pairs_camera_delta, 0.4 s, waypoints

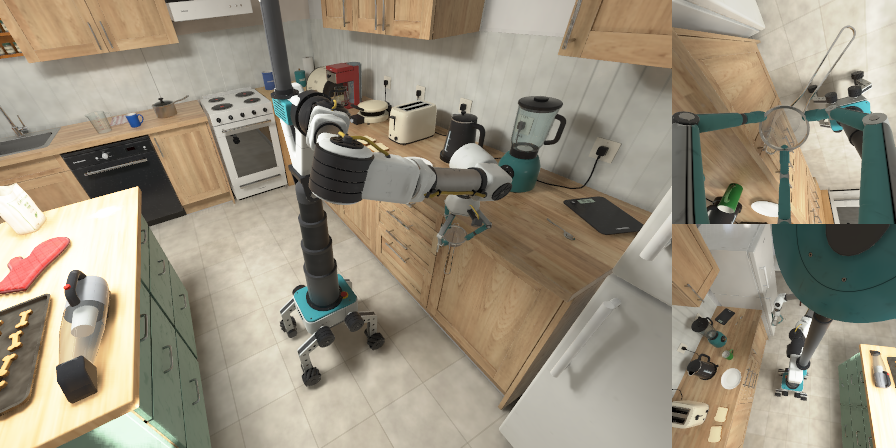R 362 40 919, 16 61 78, -92 -19 34, 59, tips 0 -35 188, 31 18 188, -31 19 189. Base. Camera 763, -7 -78 -62

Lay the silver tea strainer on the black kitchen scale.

position x=+0 y=-1 z=+1 rotation rx=-0.2 ry=+0.0 rz=-0.1 grip=-14 thumb thumb_x=+0 thumb_y=+7 thumb_z=-2 index index_x=-13 index_y=-5 index_z=-3 middle middle_x=+12 middle_y=-5 middle_z=-3 | base forward=+43 left=-55 turn_left=+11.6
